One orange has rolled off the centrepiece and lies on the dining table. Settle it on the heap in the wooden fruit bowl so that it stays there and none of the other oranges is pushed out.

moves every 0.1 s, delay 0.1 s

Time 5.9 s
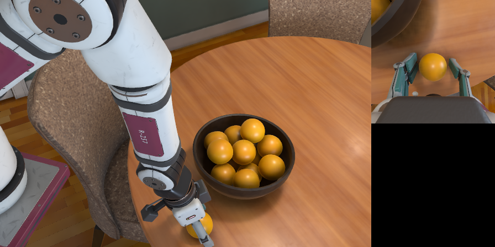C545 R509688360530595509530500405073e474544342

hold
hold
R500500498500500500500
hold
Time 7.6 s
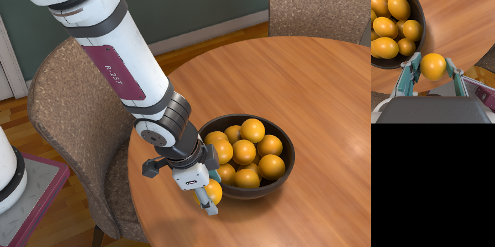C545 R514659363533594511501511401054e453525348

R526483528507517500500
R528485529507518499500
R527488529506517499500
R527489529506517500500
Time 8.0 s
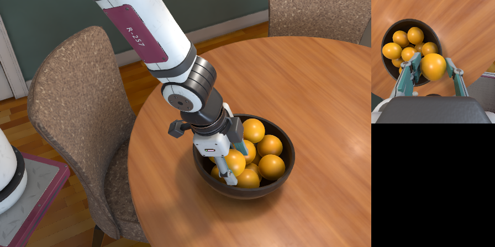C545 R526653375537592511475521406054e453524361

R527491529507517500500
R528493529507517499500
R527495528506516499500
R526495527505515499500
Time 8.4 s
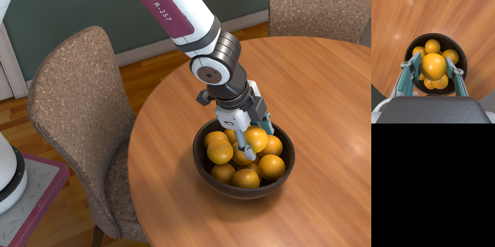C545 R538650388539591510452530417054e457527376

R519496520504512500500
R511497512503507500500
R506497505502504499500
hold
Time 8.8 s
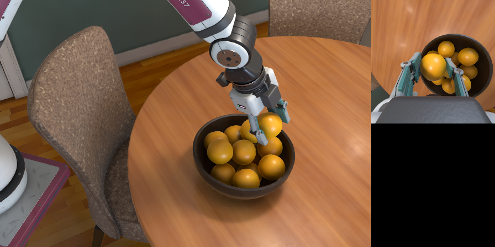C545 R546650396541591509440534427054e459531387

hold
hold
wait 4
R499501498500500501500
R499505498500500502500
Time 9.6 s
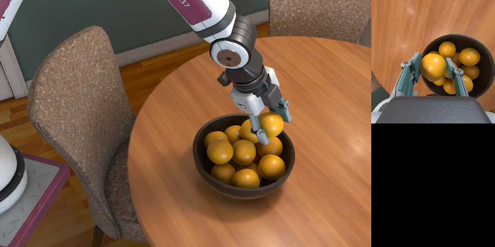C545 R546650396541591509440535428054e459531388

R499513498500499504500
R498520498500499506500
R499522498500500506500
R499520499500500504500
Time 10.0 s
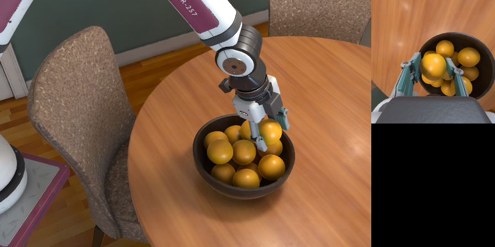C545 R546656396536593509439531427054e464535388

R498515500
R499510499
R499506499
R499504499
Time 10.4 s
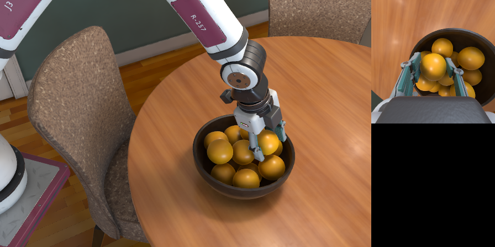C545 R546664396532594509437529427054e469539388

hold
hold
R499498500
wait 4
R499498500
hold
hold
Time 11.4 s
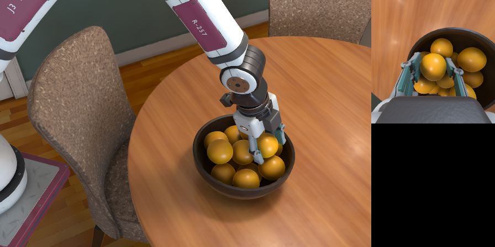C545 R546665396533594509437529427054e470540388

R499498500500500500513
hold
R499498499
hold
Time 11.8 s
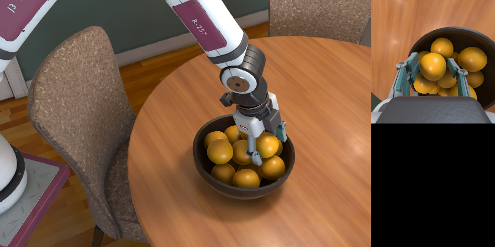C545 R546665396532594509437529427067e470540388

hold
R498494499
R496489499
R493481498
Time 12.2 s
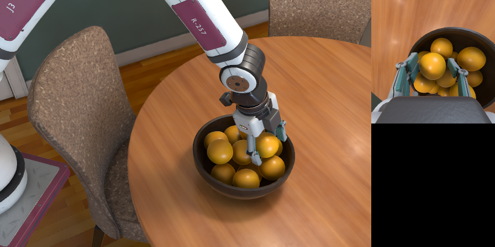C545 R546664395532594509437529427067e469540388

R491475497500500500518
R489467496
R487460496500500501540
R486455495500500501534
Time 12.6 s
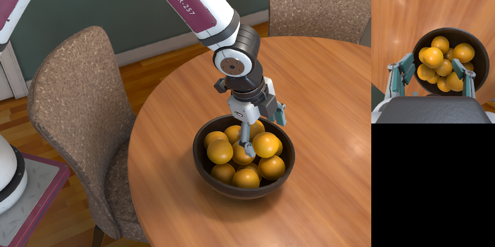C545 R542653395532594509437529427089e462533388

R487455496
R489460496
R491466497
R494476498
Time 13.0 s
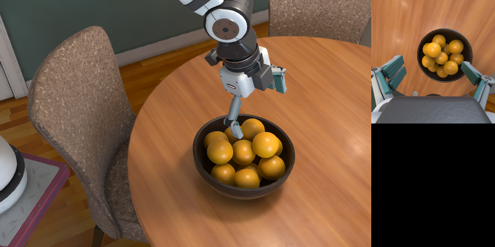C545 R537635393532594509437529427120e448524387

R497485498
R498493499
hold
hold
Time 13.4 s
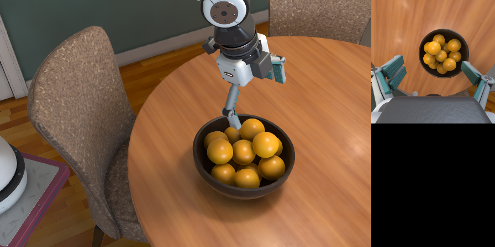C545 R535630393532594509437528427120e444522385

hold
hold
hold
hold
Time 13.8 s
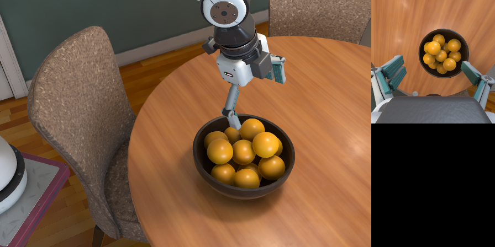C545 R535630393532594509437528427120e444522386

hold
hold
hold
hold
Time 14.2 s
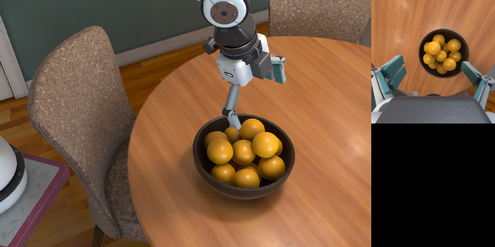C545 R535630393532594509437528427120e444522386

done
